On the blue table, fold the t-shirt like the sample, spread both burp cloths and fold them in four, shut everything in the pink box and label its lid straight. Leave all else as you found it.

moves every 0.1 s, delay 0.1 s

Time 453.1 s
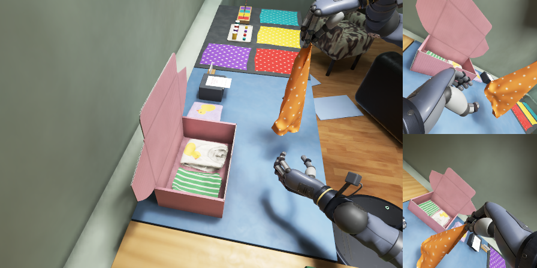C547 R573584413474597501403474502000t515547624i522556627m502548625r487547622l473549610e650592463 L569653367513524596599500487044t515483624i521424625m504424625r488423622l473421609e649646267

hold
hold
hold
hold
hold
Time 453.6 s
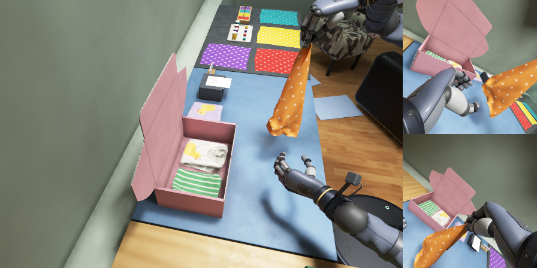C547 R573584413474597501403474502000t515547624i522556627m502548625r487547622l473549610e650592463 L569653367513524596599500486044t515483624i521424625m504424625r488423622l473421609e649646267

hold
hold
hold
hold
hold
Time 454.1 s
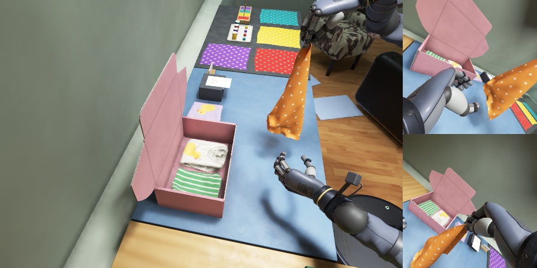C547 R573584413474597501403474502000t515547624i522556627m502548625r487547622l473549610e650592463 L569653367513524596599500486044t515483624i521424625m504424625r488423622l473421609e649646267

hold
hold
hold
hold
hold
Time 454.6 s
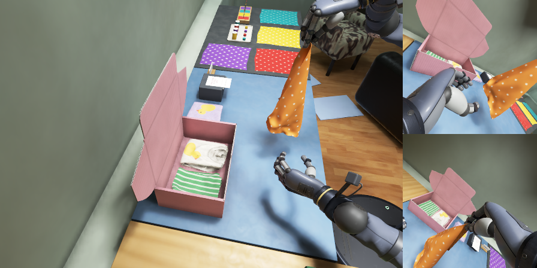C547 R573584413474597501403474502000t515547624i522556627m502548625r487547622l473549610e650592463 L569653367513524596599500486044t515483624i521424625m504424625r488423622l473421609e649646267

hold
hold
hold
hold
hold
